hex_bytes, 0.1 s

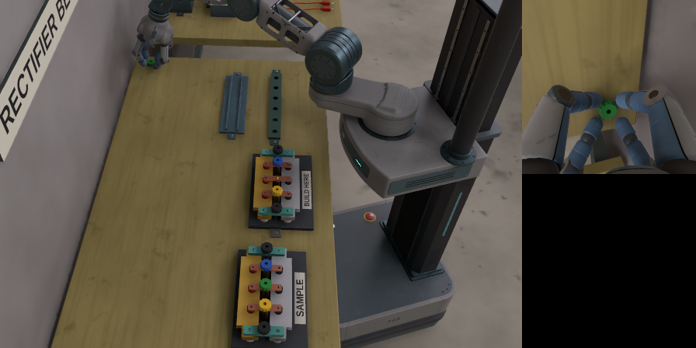R -332 1099 1462, -26 97 1, -65 -18 73, 33, tips 0 -26 157, 26 0 157, 0 26 157, -26 0 157. Base. Camera 1122, 1 75 67, 100 -1 0

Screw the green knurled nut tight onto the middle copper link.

800800800800800800D8D800800800800800800800800800800800800800800800
